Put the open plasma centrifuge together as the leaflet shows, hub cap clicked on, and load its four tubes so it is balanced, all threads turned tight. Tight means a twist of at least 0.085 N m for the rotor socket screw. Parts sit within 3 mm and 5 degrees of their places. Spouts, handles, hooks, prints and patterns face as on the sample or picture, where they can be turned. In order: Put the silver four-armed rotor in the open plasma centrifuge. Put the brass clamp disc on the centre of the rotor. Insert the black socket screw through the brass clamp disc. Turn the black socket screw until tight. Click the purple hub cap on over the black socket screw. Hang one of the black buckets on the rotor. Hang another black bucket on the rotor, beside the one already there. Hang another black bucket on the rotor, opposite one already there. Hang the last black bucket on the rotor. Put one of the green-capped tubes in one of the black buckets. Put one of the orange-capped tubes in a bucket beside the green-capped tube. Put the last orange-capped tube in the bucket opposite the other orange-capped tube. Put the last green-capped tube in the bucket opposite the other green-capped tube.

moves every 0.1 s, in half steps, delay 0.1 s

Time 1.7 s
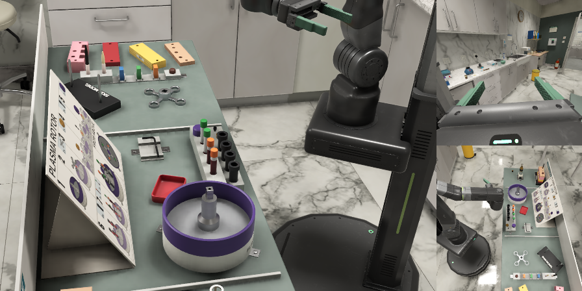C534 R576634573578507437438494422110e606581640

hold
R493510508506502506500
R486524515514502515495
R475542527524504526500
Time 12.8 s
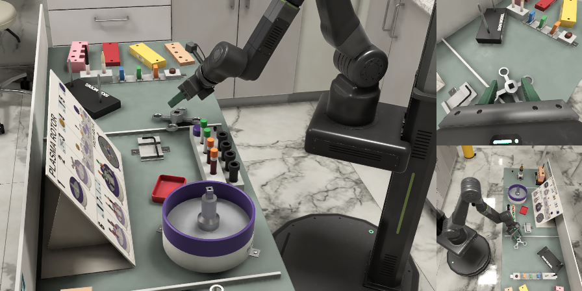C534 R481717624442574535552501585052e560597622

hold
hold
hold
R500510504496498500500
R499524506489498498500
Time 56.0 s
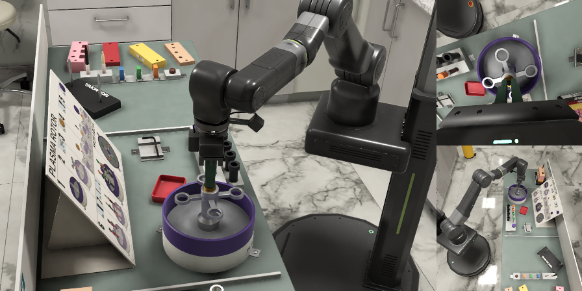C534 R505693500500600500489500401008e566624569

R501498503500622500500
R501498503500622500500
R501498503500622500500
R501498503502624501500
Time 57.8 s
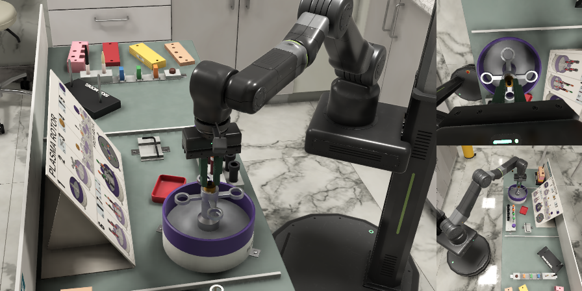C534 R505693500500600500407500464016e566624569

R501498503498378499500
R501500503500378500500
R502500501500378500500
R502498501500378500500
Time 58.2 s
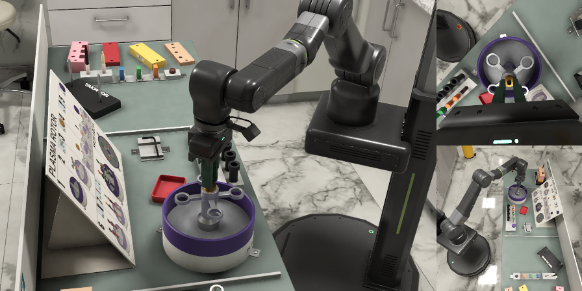C534 R505694500500600500469500405016e566624569

R501498503500378500500
R501498503500378500500
R501498503500376500500
R502498501500376500500
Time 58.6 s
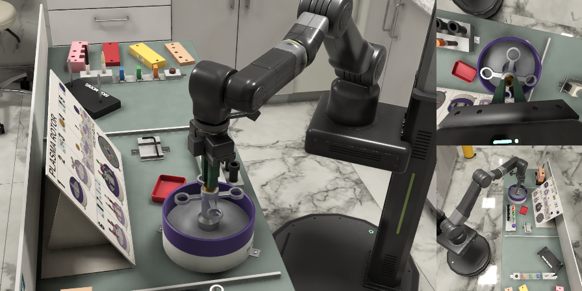C534 R505693500500600500564500423016e566624569

R502498501500378500500
R502498501500378500500
R501498503500378500500
R501500503500378500500
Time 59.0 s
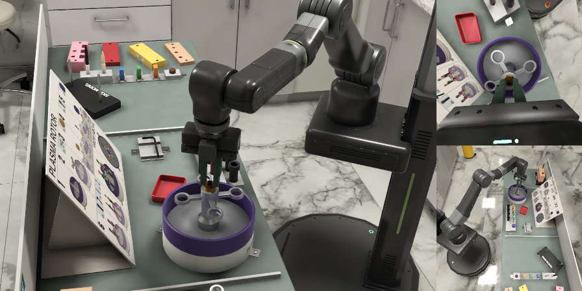C534 R505693500500600500600500491016e566625569

R501500503500378500500
R501498503500378500500
R502498501500378500500
R502498501500378500500
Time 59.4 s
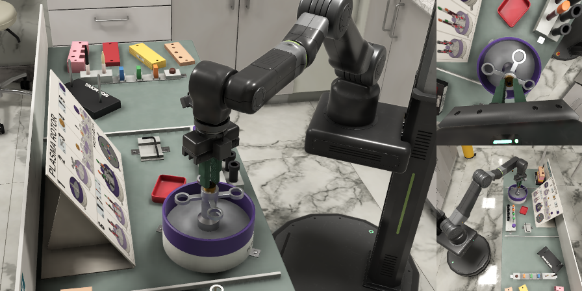C534 R505693500500600501561499580016e566625569

R501498503500378500500
R501498503498378499500
R501498503498376499500
R501500503500376500500
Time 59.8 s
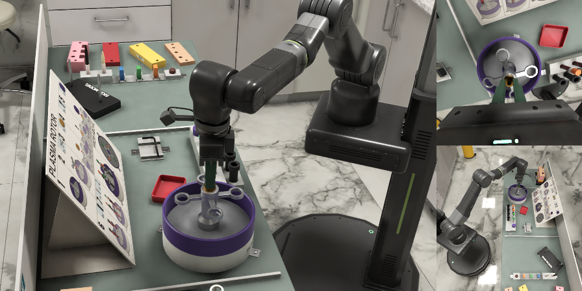C534 R505693500500600500475500597016e566625569

R502498501500386500484
R502498501500428500500
hold
R501498503500496500500
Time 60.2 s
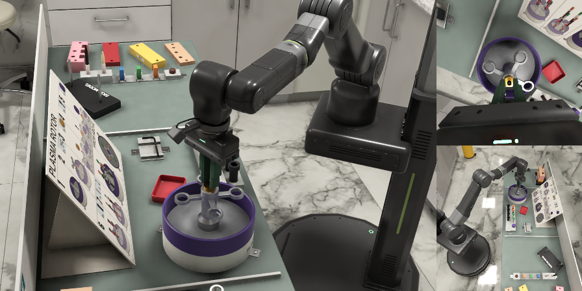C534 R505693500500600500429500570016e566625569

hold
hold
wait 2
R501498503500550500500
R501498503499600502500
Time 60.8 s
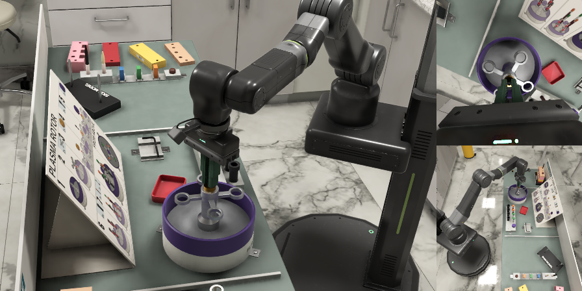C534 R505693500500600501431500572009e566625569

R501498503499620502500
R502498501500622500500
R502498501500622500500
R502498501500622500500
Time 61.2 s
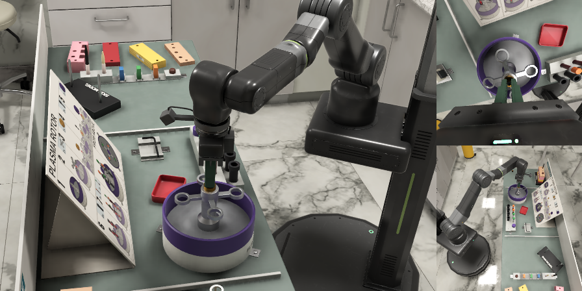C534 R505693500500600500511500599009e566625569

R502498501500622500500
R502498501500622500500
R502498501500622500500
R502498501500622500500
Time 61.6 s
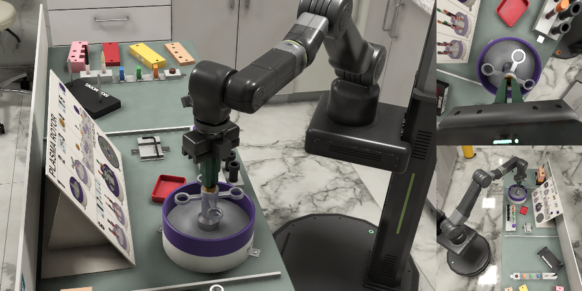C534 R505693500500600500590499544009e566625569

R502498501500622500500
R502498501500622500500
R502498501500622500500
R502498501500622500500
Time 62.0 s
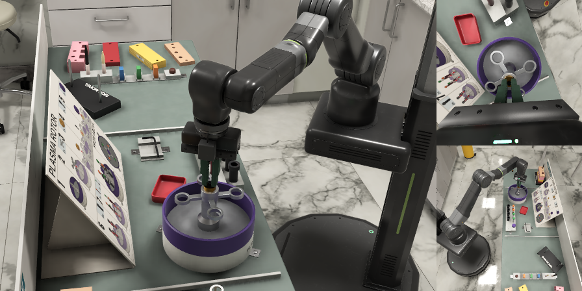C534 R505694500501600500595499467009e566625569

R502498501500624500500
R502498501502624501500
R502498501502622501500
R502498501500622500500
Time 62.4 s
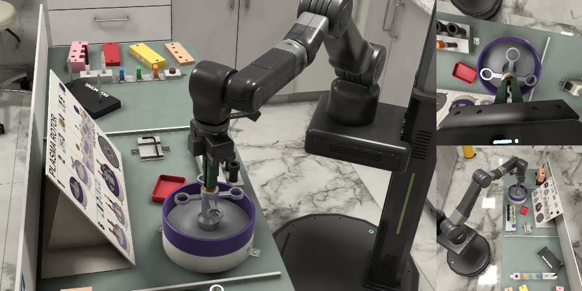C534 R505694500500600500533500406009e566624569

R502498501500622500500
R501498503500622500500
R501498503499622502500
R501498503500622500500
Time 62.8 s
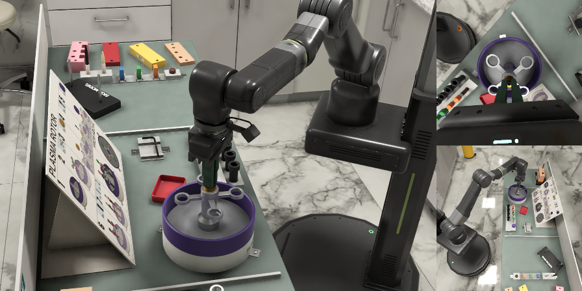C534 R505694500500600500447500415009e566624569

R501498503500622500500
R501498503500622500500
R501498503500622500500
R501498503500614500510
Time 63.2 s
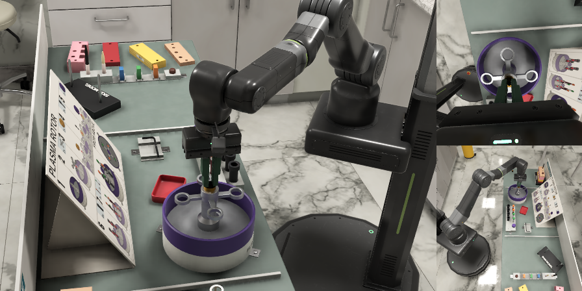C534 R505694500500600500400500499009e566624569

R501498503500574500507
hold
hold
R502500501500500500500
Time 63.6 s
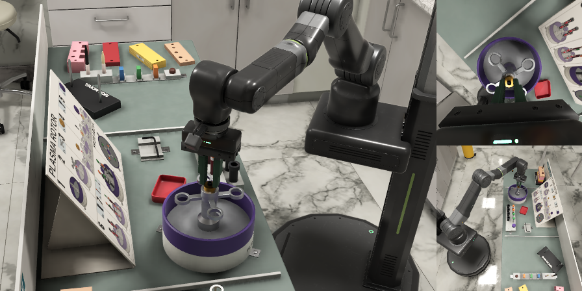C534 R505694500500600500405500532016e566624569

R502500501
hold
hold
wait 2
R501498503500450500500
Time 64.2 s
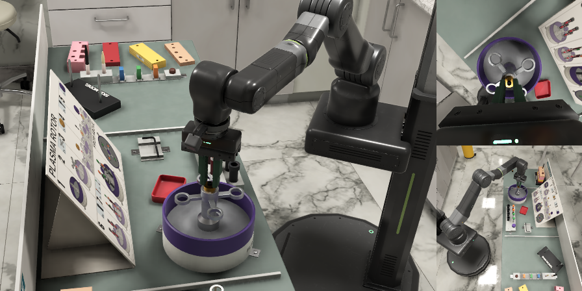C534 R505694500500600500405500532016e566624569

R501498503500400500500
R502498501500380500500
R502498501500378500500
R502500501500378500500
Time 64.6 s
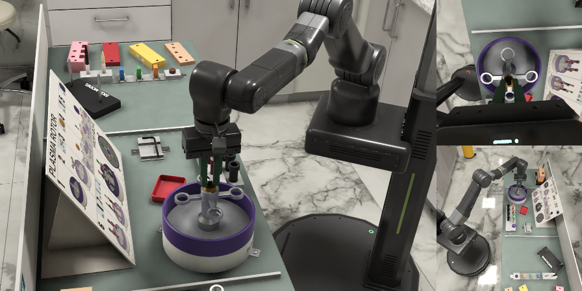C534 R505694500500600500406500465016e566624569

R501500503500378500500
R501498503500378500500
R501498503500378500500
R501498503500378500500
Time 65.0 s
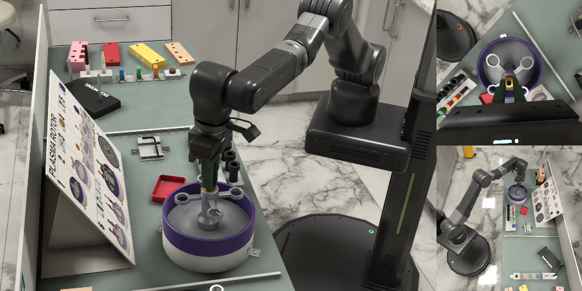C534 R505694500500600500480500402016e566624569

R501498503500378500500
R501498503500378500500
R502498501500378500500
R502498501500376500500
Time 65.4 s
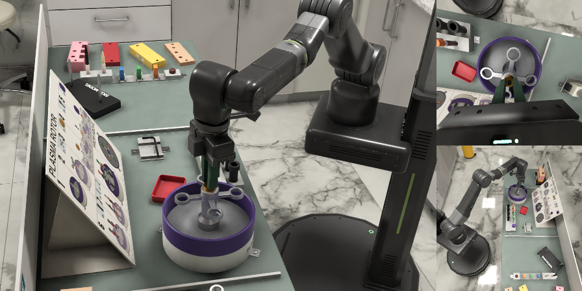C534 R505694500500600500555500416016e566624569

R502498501500376500500
R501498503500378500500
R501500503500378500500
R501500503500378500500
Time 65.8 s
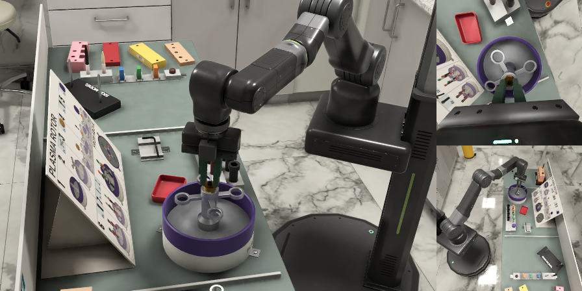C534 R505694500500600500600500491016e566624569

R501498503500378500500
R501498503500378500500
R501498503500378500500
R502498501500378500500
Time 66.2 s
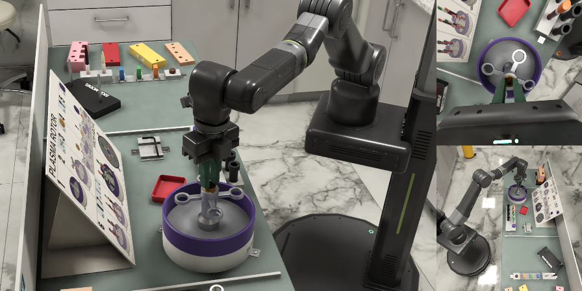C534 R505694500500600500569500572016e566625569

R502498501500378500500
R502498501500378500500
R501498503500378500500
R501498503500378500500
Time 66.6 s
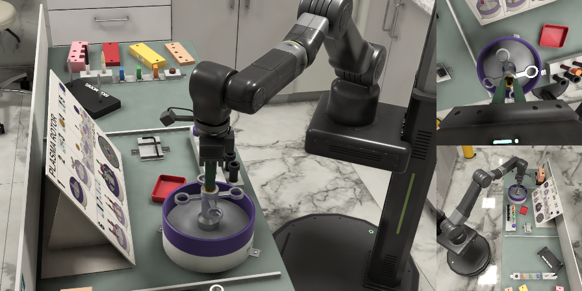C534 R505694500500600501487499599016e566625569

R501500503500386500485
R502500501500426500500
hold
R501498503
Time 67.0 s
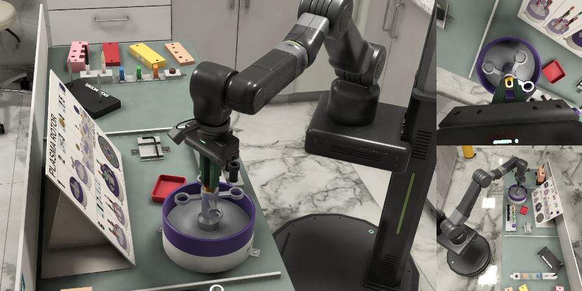C534 R505694500500600501429499570015e566625569

R501498503498500499500
hold
hold
hold
R501498503500550500500
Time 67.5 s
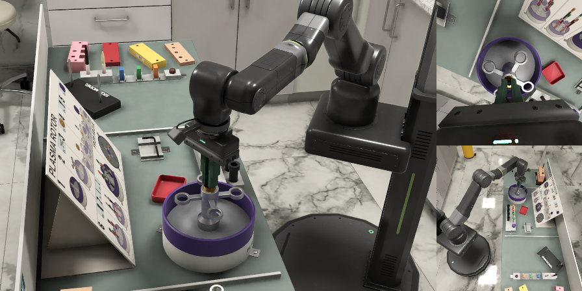C534 R505694500500600500429500570008e566625569

R501498503500600500500
R502498501500620500500
R502498501500622500500
R502498501499622502500
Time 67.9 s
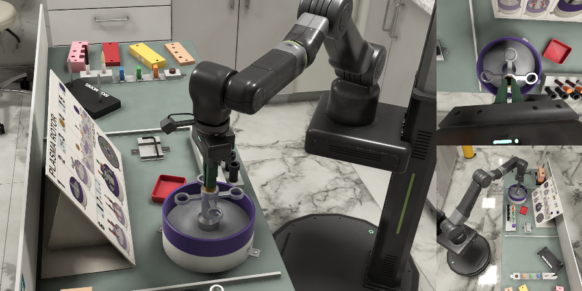C534 R505694500500600500489500599008e566625569

R502498501499622502500
R502498501500622500500
R502498501500622500500
R502498501500622500500
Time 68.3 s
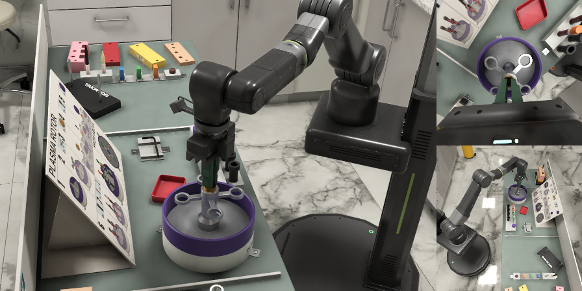C534 R505694500500600500563500578008e566625569

R502498501500622500500
R502498501500622500500
R502498501500622500500
R502498501500622500500
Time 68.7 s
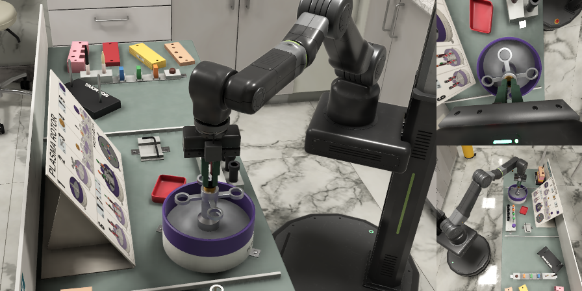C534 R505694500500600500600500500008e566625569

R502498501500624500500
R502498501500624500500
R502498501499622502500
R501498503499622502500
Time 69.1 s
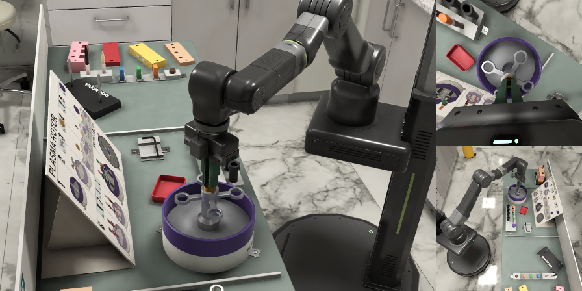C534 R505694500501600500562499422008e566625569

R501498503500622500500
R501498503500622500500
R501498503500622500500
R501498503500622500500
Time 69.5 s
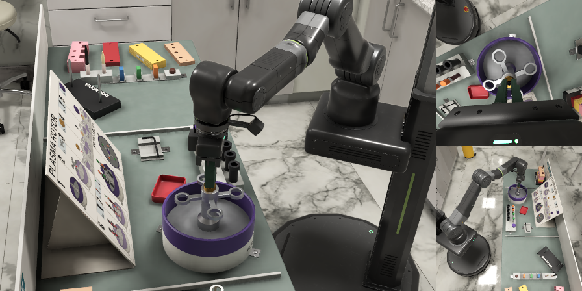C534 R505694500500600499478499403008e566624569

R501498503500622500500
R501498503500622500500
R501498503500622500500
R501498503500622500500
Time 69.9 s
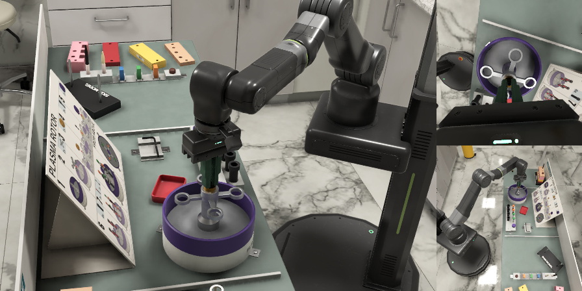C534 R505694500500600499410499456008e567624569

R501498503500614500510
R501498503500574500508
hold
hold
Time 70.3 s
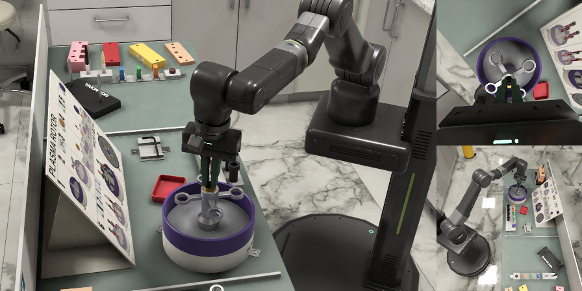C534 R505694500499600500405500530008e567624569

R502498501500500500500
hold
hold
hold
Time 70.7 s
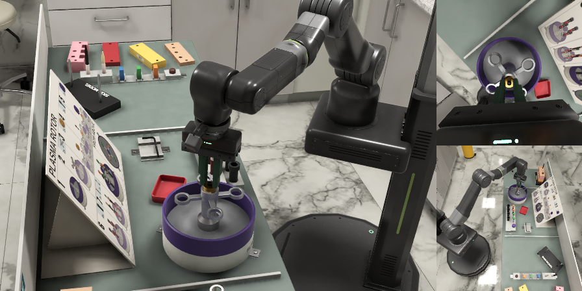C534 R505694500499600500405500532016e567624569

R501498503
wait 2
R501498503500450500500
R501498503501400498500
R501498503501380498500
R502500501500378500500
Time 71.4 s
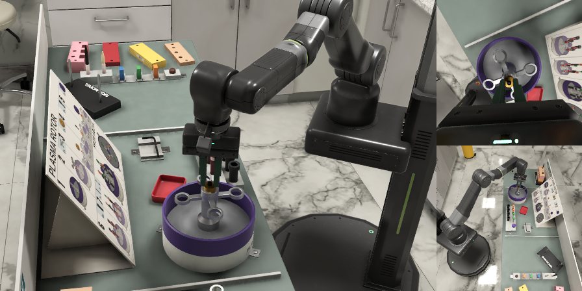C534 R505694500500600500401500486016e566625569

R502500501500378500500
R503498502500378500500
R501498503500378500500
R501498503500378500500
